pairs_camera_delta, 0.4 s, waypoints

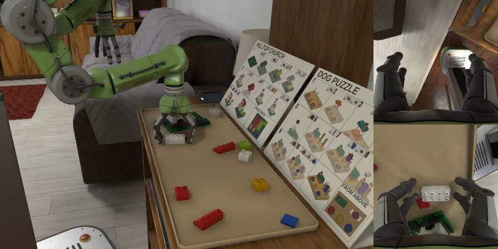R -38 42 1119, 0 91 41, -100 1 -3, 76, tips 19 -46 146, 18 46 146, -18 46 147, -18 -46 147. L -332 -281 1454, 0 91 41, 56 34 -75, 126, tips 18 74 147, 18 -74 147, -18 -74 147, -18 74 147. Base. Camera 523, 0 -91 -41

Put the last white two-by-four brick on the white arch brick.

R: position x=+0 y=+2 z=+0 rotation rx=+0.0 ry=+0.2 rz=+0.0 grip=-1 index index_x=+0 index_y=+0 index_z=+0 middle middle_x=+0 middle_y=-5 middle_z=+0 ring ring_x=+0 ring_y=+5 ring_z=+0 | L: position x=-1 y=+0 z=+0 rotation rx=+0.0 ry=+0.0 rz=+0.0 | base forward=+0 left=+0 turn_left=+0.0
